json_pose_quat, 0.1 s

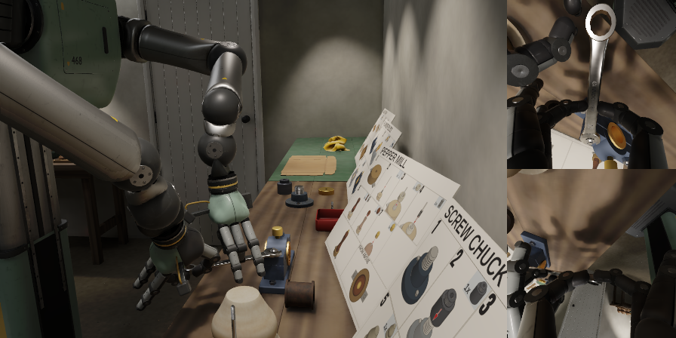R 404 -180 75, -2 59 -80, -88 -39 -27, 4, tips 0 -12 129, 23 102 129, 0 10 131, -23 101 131. L 471 -106 77, 11 -3 -99, -57 82 -9, 11, tips 0 17 129, 23 -78 145, 0 -12 132, -23 -78 145. Base. Camera 676 -868 435, -20 96 -21, 98 19 -4
{"right": {"position": [0.404, -0.180, 0.075], "rotation": [0.264, -0.817, 0.483, 0.168], "gripper": 0.004, "thumb": [0.000, -0.012, 0.129], "index": [0.023, 0.102, 0.129], "middle": [0.000, 0.010, 0.131], "ring": [-0.023, 0.101, 0.131]}, "left": {"position": [0.471, -0.106, 0.077], "rotation": [0.047, -0.298, 0.953, -0.033], "gripper": 0.011, "thumb": [0.000, 0.017, 0.129], "index": [0.023, -0.078, 0.145], "middle": [0.000, -0.012, 0.132], "ring": [-0.023, -0.078, 0.145]}, "base": [0.000, 0.000, 0.000]}

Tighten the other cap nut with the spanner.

{"right": {"position": [0.402, -0.177, 0.076], "gripper": 0.005, "index": [0.023, 0.103, 0.129], "ring": [-0.023, 0.104, 0.128]}, "left": {"position": [0.470, -0.106, 0.078], "gripper": 0.000, "thumb": [0.000, 0.009, 0.124], "middle": [0.000, 0.001, 0.123]}}
